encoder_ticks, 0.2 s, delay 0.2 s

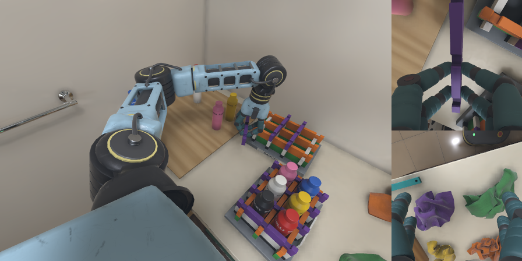R joints -8 126 23 119 -53 83 127, 379 -285 1163, 0 0 -100, 0 100 0, 112, tips 19 -66 131, 19 66 131, -19 66 131, -19 -66 131. L joints 69 69 -66 98 -98 100 -19, 459 383 1010, -7 5 -100, 69 -72 -8, 5, tips 19 10 130, 19 -11 131, -19 -11 130, -19 11 130. Torso joints 751. Base. Head 62 45. Camera 91 72 1454, 33 62 -71, 88 -47 0
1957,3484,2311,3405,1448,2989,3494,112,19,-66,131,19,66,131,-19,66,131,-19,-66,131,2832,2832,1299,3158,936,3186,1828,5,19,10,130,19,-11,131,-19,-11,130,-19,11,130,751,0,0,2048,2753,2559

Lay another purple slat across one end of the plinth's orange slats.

1957,3484,2311,3405,1449,2990,3494,112,19,-66,131,19,66,131,-19,66,131,-19,-66,131,2876,2723,1295,2982,888,3188,1614,0,19,-18,111,19,31,96,-19,30,97,-19,-30,96,751,0,0,2048,2752,2559
